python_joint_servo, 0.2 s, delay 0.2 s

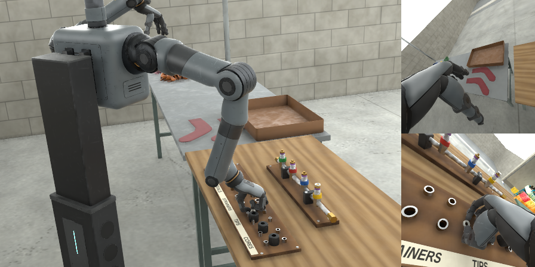R joints 5 83 -90 108 -19 -57 158, 242 -447 2, -1 -1 -100, 60 -80 0, 5, tips 17 29 108, 25 58 109, 6 44 72, -13 40 64. L joints 48 66 -19 123 63 -98 51, 561 230 530, 0 0 -100, -100 0 0, 96, tips 17 13 122, 29 -106 123, 6 -107 125, -18 -107 121. Torso joints 874. Base. Camera -1036 -1279 841, 73 59 -34, 61 -79 -7
right.servo_j([0.091, 1.457, -1.569, 1.886, -0.331, -0.995, 2.755])
right.gripper.move(0.005)
right.move_thumb(0.017, 0.029, 0.108)
right.move_index(0.025, 0.058, 0.109)
right.move_middle(0.006, 0.044, 0.072)
right.move_ring(-0.013, 0.040, 0.064)
left.servo_j([0.841, 1.161, -0.340, 2.151, 1.104, -1.702, 0.895])
left.gripper.move(0.096)
left.move_thumb(0.017, 0.013, 0.122)
left.move_index(0.029, -0.106, 0.123)
left.move_middle(0.006, -0.107, 0.125)
left.move_ring(-0.018, -0.107, 0.121)
torso.move(0.874)
base.move(0.000, 0.000, 0.000)

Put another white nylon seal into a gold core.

right.servo_j([0.168, 1.603, -1.503, 1.977, -0.182, -0.914, 2.632])
right.gripper.move(0.000)
right.move_thumb(0.018, 0.034, 0.106)
right.move_index(0.025, 0.053, 0.107)
right.move_middle(0.006, 0.044, 0.069)
right.move_ring(-0.013, 0.040, 0.060)
left.servo_j([0.844, 1.159, -0.342, 2.149, 1.103, -1.703, 0.895])
